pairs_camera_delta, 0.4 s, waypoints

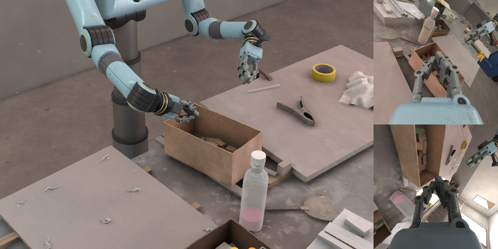R 15 -31 1744, 61 20 76, 28 -96 3, 0. L 206 -150 1908, -16 81 -57, -89 -37 -27, 0. Camera 1254, 2 -82 -57

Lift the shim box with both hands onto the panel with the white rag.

R: position x=-2 y=+80 z=+56 grip=+1 | L: position x=-2 y=+79 z=+56
